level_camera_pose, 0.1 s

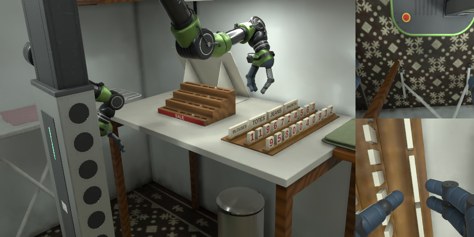R 294 371 1373, -16 98 -8, -65 -5 76, 26, tips 0 -22 146, 12 21 147, -12 21 147. L -351 624 1408, 2 100 1, -85 3 -52, 126, tips 0 75 145, 12 -74 147, -12 -74 147. Base. Camera 1398, -2 33 94, 100 7 0
R574593593484598492435495576026t500500500i500500500m500500500 L412656602502600501415503448126t500500500i500500500m500500500 B500500500

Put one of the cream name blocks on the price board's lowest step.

R573593594484598492435495576026 L412656603502600501415503448126
